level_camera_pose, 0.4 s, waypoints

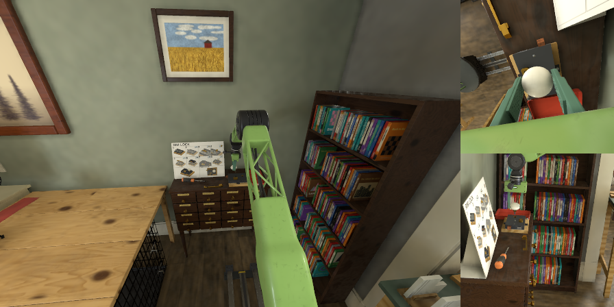R 27 620 1044, -7 100 -1, -7 0 100, 50. Camera 744, 0 43 90, 100 0 0
R507655511493600499493500600050

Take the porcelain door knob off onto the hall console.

R485663509536593502493500600041
